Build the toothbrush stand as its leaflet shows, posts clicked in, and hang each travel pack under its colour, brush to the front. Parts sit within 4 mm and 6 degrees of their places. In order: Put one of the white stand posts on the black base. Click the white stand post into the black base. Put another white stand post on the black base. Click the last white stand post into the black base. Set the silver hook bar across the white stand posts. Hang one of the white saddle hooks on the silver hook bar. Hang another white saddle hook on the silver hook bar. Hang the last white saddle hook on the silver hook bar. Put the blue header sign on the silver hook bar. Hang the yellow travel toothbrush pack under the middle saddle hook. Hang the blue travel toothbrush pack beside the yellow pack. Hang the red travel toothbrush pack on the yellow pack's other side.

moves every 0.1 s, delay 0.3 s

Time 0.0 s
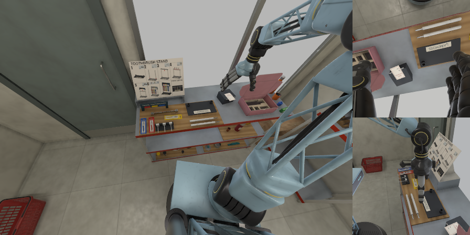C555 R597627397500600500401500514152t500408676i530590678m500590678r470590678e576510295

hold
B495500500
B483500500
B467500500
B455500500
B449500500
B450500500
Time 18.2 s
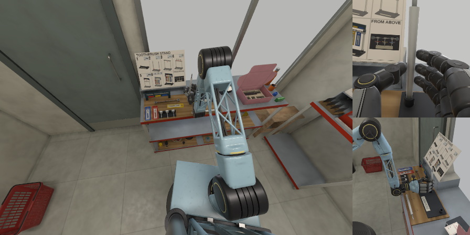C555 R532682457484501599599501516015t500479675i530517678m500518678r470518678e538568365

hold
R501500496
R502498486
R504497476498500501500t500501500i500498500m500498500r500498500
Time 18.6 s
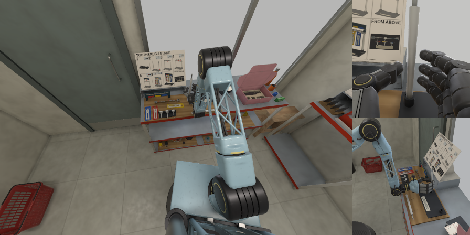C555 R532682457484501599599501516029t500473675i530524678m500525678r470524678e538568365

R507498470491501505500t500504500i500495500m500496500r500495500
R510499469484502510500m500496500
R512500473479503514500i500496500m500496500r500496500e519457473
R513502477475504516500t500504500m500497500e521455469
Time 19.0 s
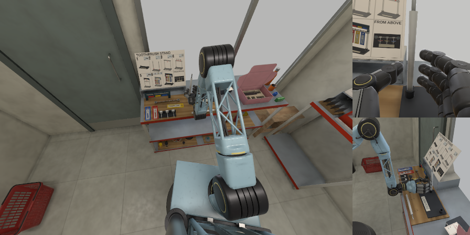C555 R533682449484504599599503515028t500473675i530524678m500524678r470524678e538566364

R514504480474506516500t500500501m500500501e522457468
R514505482474509516500t500505498i500497499m500498499r500497499
R514506483475511516500t500500501i500499500m500499500r500499500
R514507483475512515500t500502500
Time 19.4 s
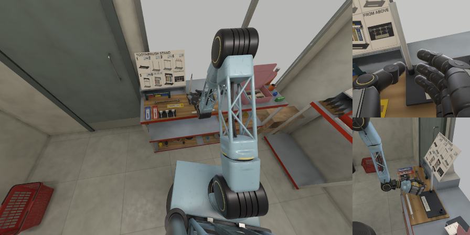C555 R538683438486531594596527505019t500477675i530519678m500520678r470519678e546550354

R514507483475513514500t500505498i500498499m500497499r500498499
R514507484475515514500t500501500i500501500m500499500r500501500
R513507484475516513500
R514507485475517511500m500501501
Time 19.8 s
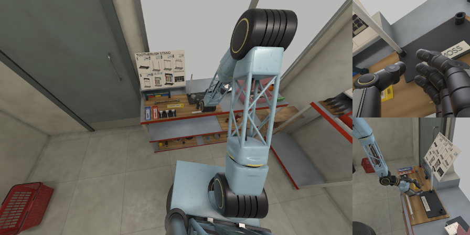C555 R545687429490564577584547471016t500479675i530518678m500519678r470518678e558534339

R514507485476519510500t500499501
R513507485476520509500
R512506486476520507500
R511506487477521505500e472504506
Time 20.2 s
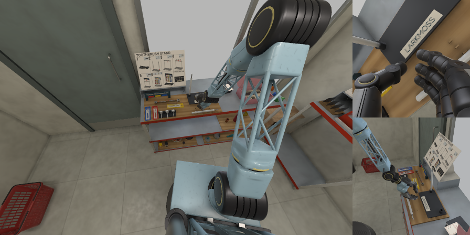C555 R551691421494586551562543435016t500480675i530518678m500518678r470519678e563529334

R510506488477522503500e470509511
R510508489478520501500
R507511493481517500500e470519520
R504512496486513499500e470520519
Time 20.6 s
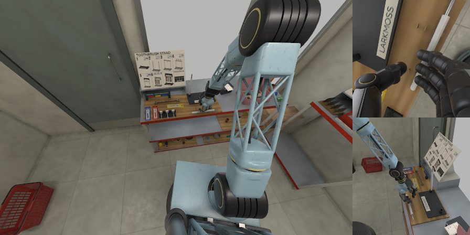C555 R556694414497597525538524411016t500479676i530519678m500519678r470519678e557529334

R501507499492506498500
hold
R501500500500500499500
hold
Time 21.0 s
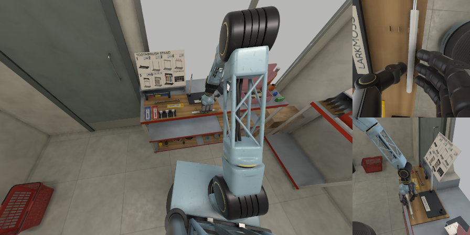C555 R559698410499600500516501401016t500479676i530519678m500519678r470519678e546536341

R500500501500500500500
hold
hold
R500501500
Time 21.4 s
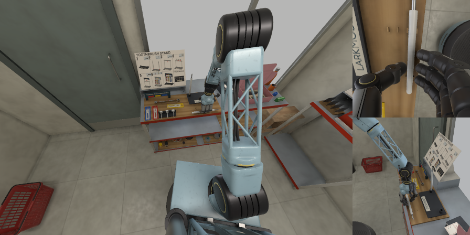C555 R559698411500600500515500401016t500479676i530519678m500519678r470519678e543537342

R500503500
R500505500
R500505500
R500505500500500501500
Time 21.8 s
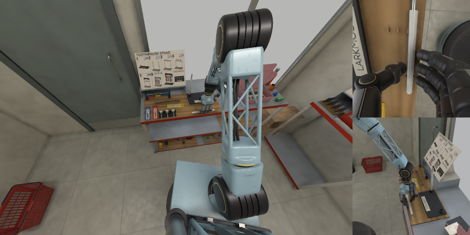C555 R559699411500600499515499401016t500479676i530519678m500519678r470519678e543537343

R500506500
R501506500
R500505500
R500504500
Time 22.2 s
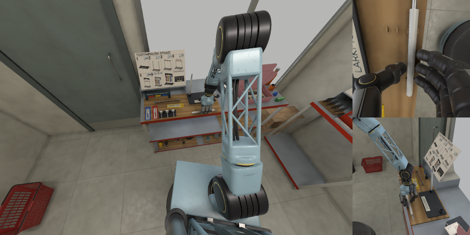C555 R559701411500600499515500401016t500479676i530519678m500519678r470519678e544538344

R500503500
R500503500
R500503500
R500503500
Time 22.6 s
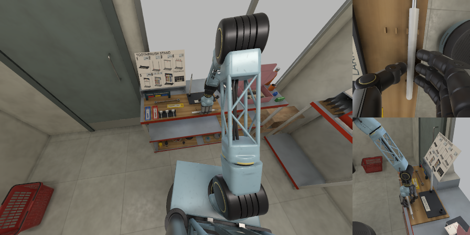C555 R559703411499600499515499401016t500479676i530519678m500519678r470519678e544540345

R500502500
R500502499
R500503499m500499500
R500500500t500504500i500497500m500496500r500497500
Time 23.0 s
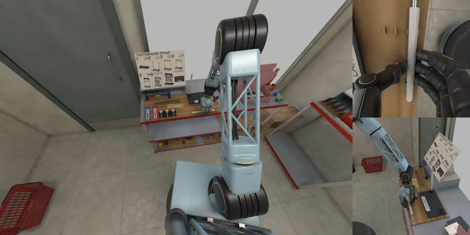C555 R559704411499600499515500401016t500479676i530519678m500519678r470519678e544541346

Ri500496500m500495500r500496500
Rt500505500m500495500
Rt500499500i500499500m500499500r500496500
Rt500502499m500498499r500500499
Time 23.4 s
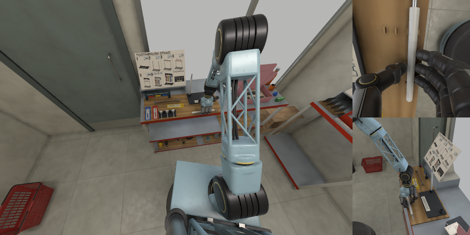C555 R559704411499600500515500401013t500481676i530517678m500517678r470518678e544541346

Rt500504499
Rt500508497i500497499m500496498r500498499
Rt500517493i500492497m500491497r500493498
Rt500523489i500488495m500487495r500488496
Rm500487495
Rm500486495
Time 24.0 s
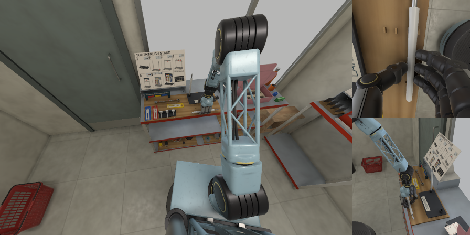C555 R559704411499600500515500401011t500482676i530516678m500516678r470516677e544541346

hold
Ri500489496
R500498500
R500488500501499500500
R501477501504497500500
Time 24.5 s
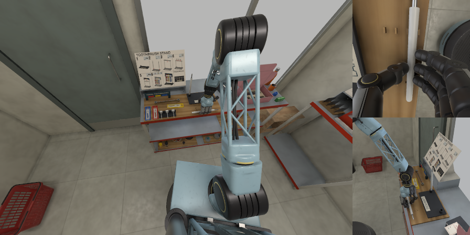C555 R559704411499600499515500401008t500484675i530515677m500515678r470515677e544541346

R505470505510492499500
R509471510515487498500
R512475516519483496500
R513481520521480494500
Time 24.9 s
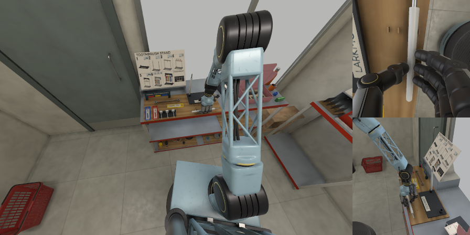C555 R559699411499600502517502402008t500484675i530515677m500515678r470514677e545537342

R513486522521480492500
R514489524521480491500
R514491525522480489500
R514492525522480488500e531505503
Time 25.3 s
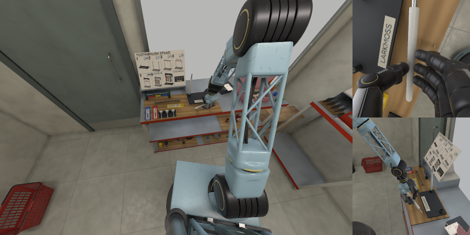C555 R563689419501596529542526413007t500484675i530515677m500515678r470514677e553528333

R513492526522481488500
R512493527522482487500
R513494527522483486500
R514493526522484486500
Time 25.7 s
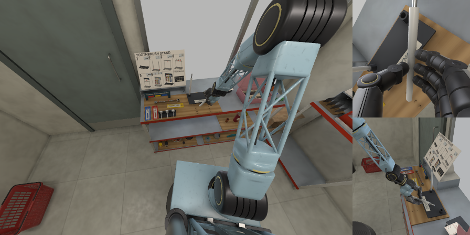C555 R570683432502579561573540445007t500484675i530515677m500515678r470514677e569529332

R514492526523485486500
R515492526523486486500
R514492526523487486500
R514491526523488487500e513533527
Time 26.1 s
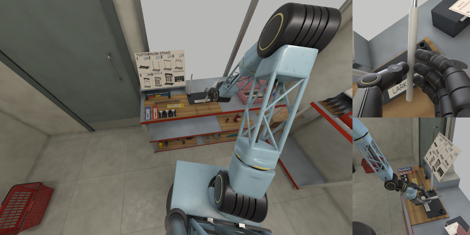C555 R576679444498556583591535478007t500484675i530515677m500515678r470514677e576537340

R514492524524490487500
R513494523524492487500
R511501518521495489500
R508506512517497492500
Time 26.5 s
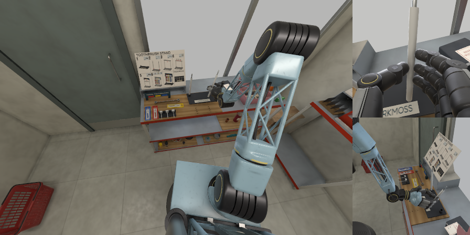C555 R580675454491531595598521503007t500484675i530515677m500515678r470514677e580546347

R504506506510499496500
R501503502504500499500
hold
hold
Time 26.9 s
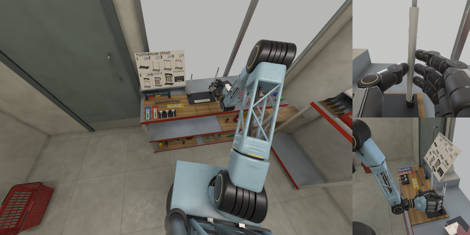C555 R585673462485504599599502515007t500484675i530515677m500515678r470514677e584561358

hold
hold
R500501500
R499503501
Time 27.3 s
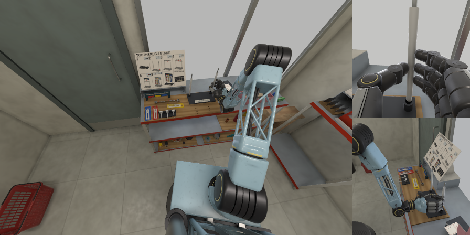C555 R585674463485500599599500515007t500484675i530515677m500515678r470514677e585564359

R499503501
R499502500
R500501500
R500501500
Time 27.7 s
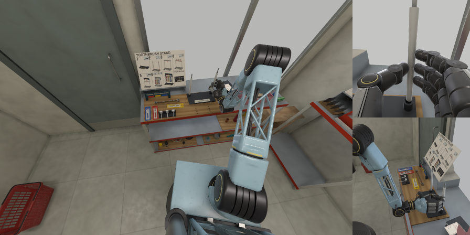C555 R585675463485500599599500515007t500484675i530515677m500515678r470514677e585565360

R500502500
hold
R501501500
R500502500
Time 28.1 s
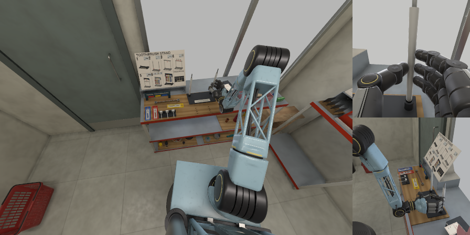C555 R585676463485500599599500515007t500484675i530515677m500515678r470514677e585565360

R500503500
R500504500
R500505499
R500506499
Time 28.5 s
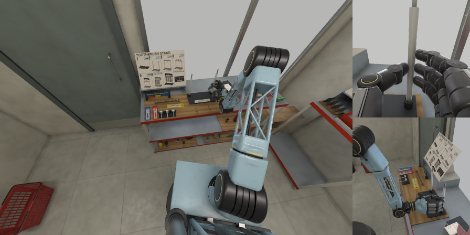C555 R585677463485500599599500515007t500484675i530515677m500515678r470514677e585567361

R500506500
R500505500
R500504500
R500504500
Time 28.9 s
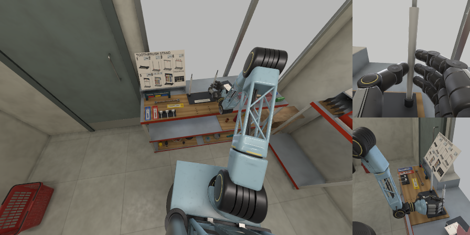C555 R585679463485500599599500515007t500484675i530515677m500515678r470514677e586568361

R500504500
R500503500
hold
hold
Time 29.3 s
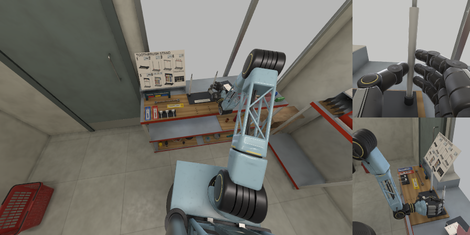C555 R585681463485500599599500515007t500484675i530515677m500515678r470514677e586570362

hold
Rt500511496i500494498m500493497r500495498
Rt500499500i500499500m500499500r500499500
Ri500501500m500501500r500501500
hold
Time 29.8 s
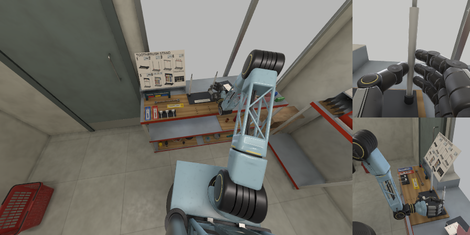C555 R585682463485500599599500515008t500484675i530515677m500515678r470515677e586571363

Rt500500499i500501500m500501500r500501500
Ri500502500m500501500r500502500
Rt500498500i500502500m500502500r500503500
Rt500498500r500502500
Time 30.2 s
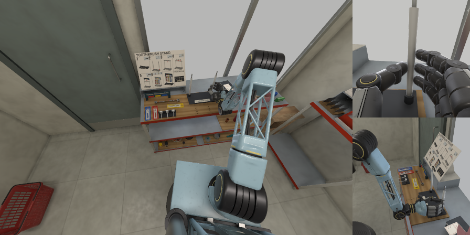C555 R585682463485500599599500515011t500482676i530516678m500516679r470516677e586571363

Rt500499500r500501500
Rt500499500i500501500m500502499
R499500502t500499500i500501500r500501500
R499500505i500501500
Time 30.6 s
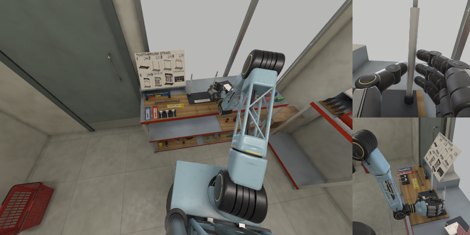C555 R585682463485500599599500515014t500480675i530518678m500518679r470518677e586571363

R499500506t500502500i500497500m500496500r500498500
Rt500504500i500496500r500496500
Ri500496500
Rt500499500i500501500m500501500r500500501
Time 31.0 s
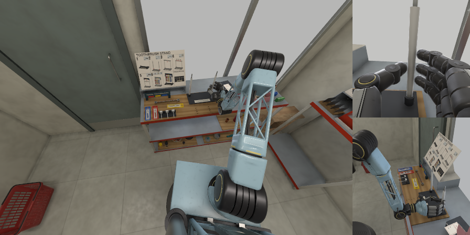C555 R585682465485500599599500515016t500480675i530518678m500519678r470519677e586571363

Rt500507497i500496499m500496499r500497499
Rt500516493i500492497m500491497r500493497
Rt500523489i500487495m500487495r500488495
hold
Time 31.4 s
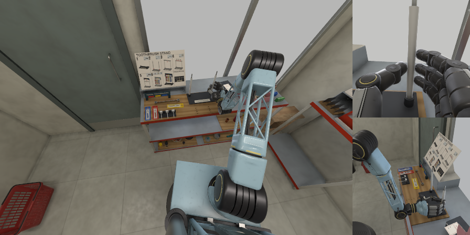C555 R585682465485500599599500515013t500480676i530517678m500517678r470517678e586571363

R500501500t500521490
R500503500t500521491
R500505500
R500507500e497505503
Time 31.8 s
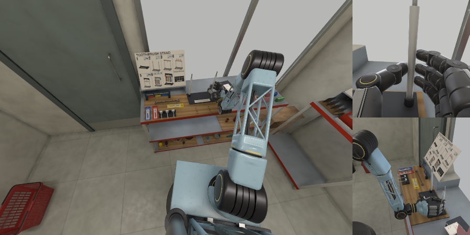C555 R585682465485500599599500515010t500483675i530516678m500516678r470516677e586571363

hold
R500507499
R500505500
R500502500
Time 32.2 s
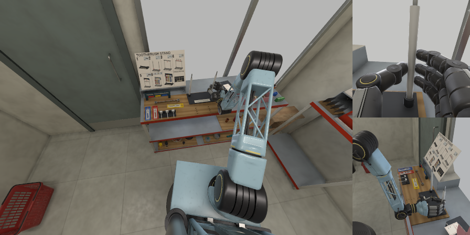C555 R585682466485499599599500515010t500483675i530516678m500516678r470516677e586572364

R500500500
R500498500
R500497500
hold
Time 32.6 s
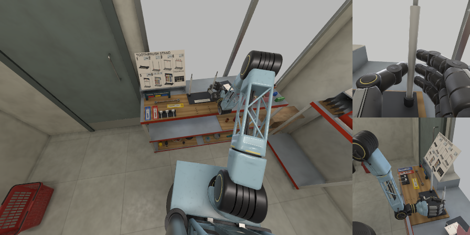C555 R585682465485500599599500515010t500483675i530516678m500516678r470516677e585572364

R500497500
hold
hold
R500499499
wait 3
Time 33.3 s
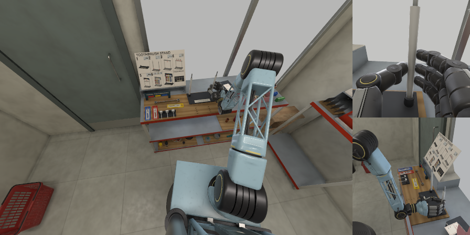C555 R585682465485500599599501515010t500483675i530516678m500516678r470516677e585571363

Rt500513495i500492497m500492497r500493497
Rt500502500i500499500m500499500r500499500
Rt500499500i500501500m500501500r500501500
R500499500
Rt500499499i500501499m500501499r500501499
Ri500501500m500501500r500501500
Rt500496500i500504500m500504500r500504500
Rt500493500i500506500m500506500r500506500
Rt500493500m500506500
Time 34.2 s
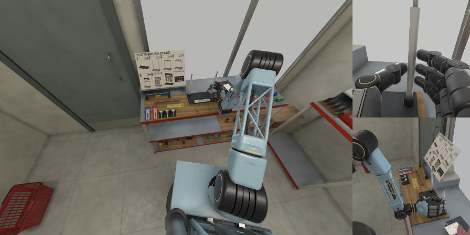C555 R585682465485500599599500515014t500480675i530518678m500518678r470518677e585571363

Rt500496500
Ri500502500
Rt500500501r500501501
R501500495
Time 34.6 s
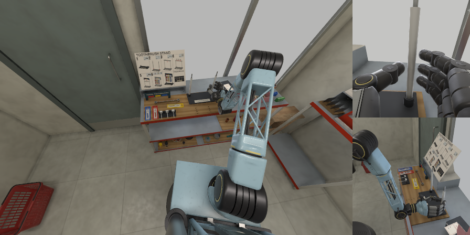C555 R585682465485500599599500515026t500474675i530523678m500523678r470523677e585571363

R502499483
R501497474498499498500t500496500i500503500m500504500r500504500
R495497470494499493500t500493500i500507500m500507500r500507500
R484498471490499488500t500490500i500510500m500510500r500510500
R470500475486497485500t500492500
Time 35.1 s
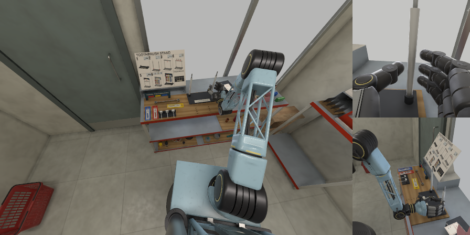C555 R585681462485500599599500515028t500474676i530525678m500524678r470524678e586570362

R461501480484496482500e454460483
R455502484483495481500e448462481
R451503488483494481500e450466479
R451504490483493482500e453470479
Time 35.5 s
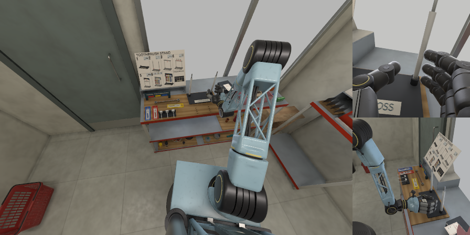C555 R578681449484516597598487518045t500465676i530533678m500533678r470533678e579558357

R450505491483491483500e455474479
R449506492484490483500
R449506493485489483500
R449506494485489484500
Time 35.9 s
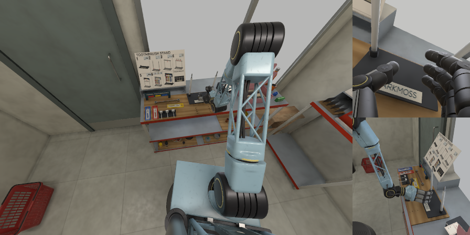C555 R556684443484546587587465535049t500463676i530535678m500535678r470535678e553541347

R449506495484488484500
R449506496484486485500
R449506497484485486500
R450506497485485486500
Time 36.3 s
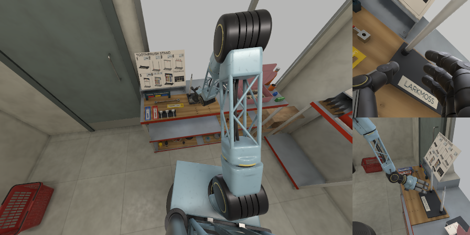C555 R536687440484565574571456554049t500463676i530535678m500535678r470535678e540537342

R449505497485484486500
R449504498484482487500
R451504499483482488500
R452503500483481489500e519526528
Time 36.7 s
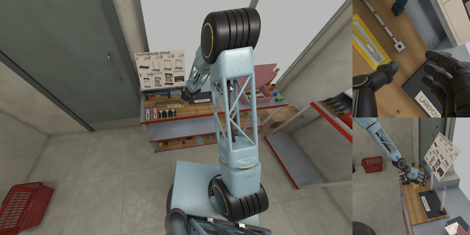C555 R511691437487585551543458580049t500463676i530535678m500535678r470535678e532536340

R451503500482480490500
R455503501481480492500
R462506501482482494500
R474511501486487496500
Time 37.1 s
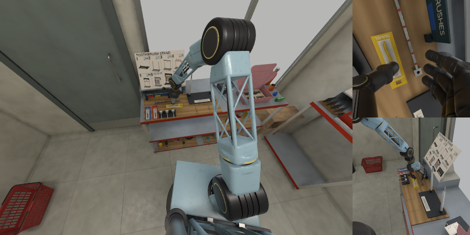C555 R492692437493595529515472595049t500463676i530535678m500535678r470535678e537543347

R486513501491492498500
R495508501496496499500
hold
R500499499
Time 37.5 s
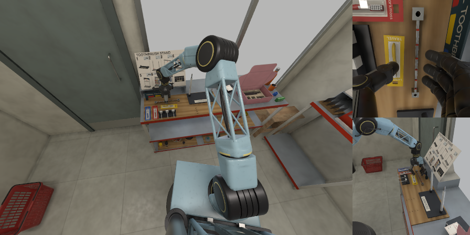C555 R476695436499600504488496599049t500463676i530535678m500535678r470535678e536560359

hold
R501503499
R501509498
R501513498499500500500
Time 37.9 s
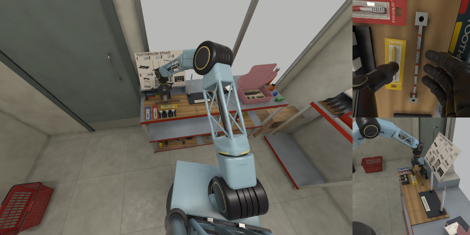C555 R475697437500600500484500599049t500463676i530535678m500535678r470535678e535563362

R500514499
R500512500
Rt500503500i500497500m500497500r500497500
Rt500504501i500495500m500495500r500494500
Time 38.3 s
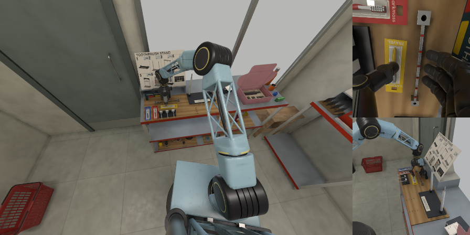C555 R475700436500600499484501599049t500463676i530535678m500535678r470535678e534565363

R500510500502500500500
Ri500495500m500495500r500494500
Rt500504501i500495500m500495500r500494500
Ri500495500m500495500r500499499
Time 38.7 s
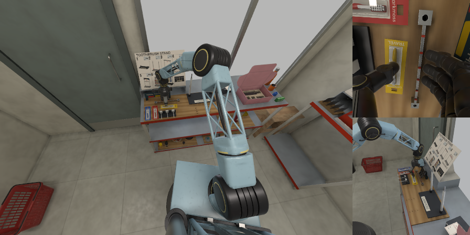C555 R475701436500600497484503599046t500464675i530533678m500533678r470533678e534567364

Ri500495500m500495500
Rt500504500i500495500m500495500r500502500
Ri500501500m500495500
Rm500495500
